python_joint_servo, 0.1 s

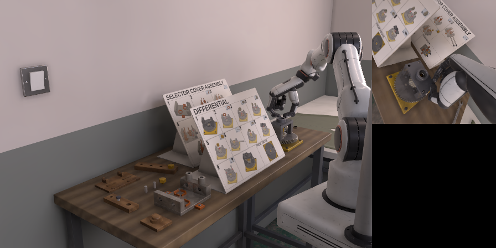R joints 44 47 61 13 88 -125, 637 -374 961, 0 0 -100, 73 69 0, 0, tips 24 52 155, 27 79 157, 9 63 99, -14 59 89, -31 57 80. Torso joints 516. Base. Camera -458 970 1457, 77 -57 -29, -60 -80 -2
arm.servo_j([0.773, 0.828, 1.066, 0.230, 1.536, -2.186])
arm.gripper.move(0.000)
arm.move_thumb(0.024, 0.052, 0.155)
arm.move_index(0.027, 0.079, 0.157)
arm.move_middle(0.009, 0.063, 0.099)
arm.move_ring(-0.014, 0.059, 0.089)
arm.move_little(-0.031, 0.057, 0.080)
torso.move(0.516)
base.move(0.000, 0.000, 0.000)

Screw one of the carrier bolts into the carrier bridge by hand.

arm.servo_j([0.773, 0.829, 1.066, 0.231, 1.535, -2.187])
arm.move_thumb(0.026, 0.051, 0.155)
arm.move_index(0.025, 0.080, 0.157)
arm.move_little(-0.030, 0.057, 0.080)
